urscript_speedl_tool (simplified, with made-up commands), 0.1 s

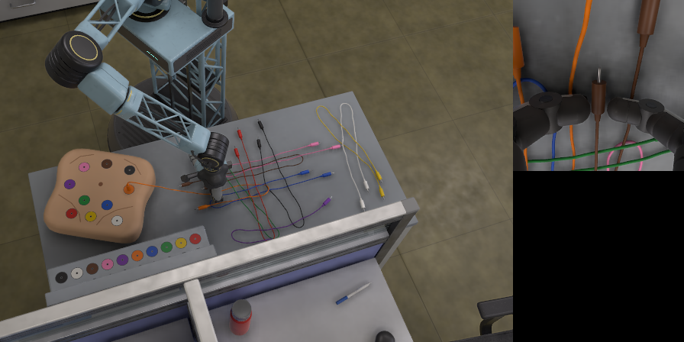R -41 1807 917, -3 100 7, -34 -8 94, 14, tips 0 -19 157, 30 123 159, 0 18 160, -30 124 157. Base. Camera 1811, 5 88 48, 100 -6 0

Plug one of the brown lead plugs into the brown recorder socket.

speedl(in_tool([-0.001, 0.000, 0.005, 0.00, 0.00, 0.00]), a=5)
rq_move(228)
set_thumb([0.000, 0.000, 0.000])
set_index([0.000, 0.000, 0.000])
set_middle([0.000, 0.000, 0.000])
set_ring([0.000, 0.000, 0.000])
set_base([0.000, 0.000, 0.00])
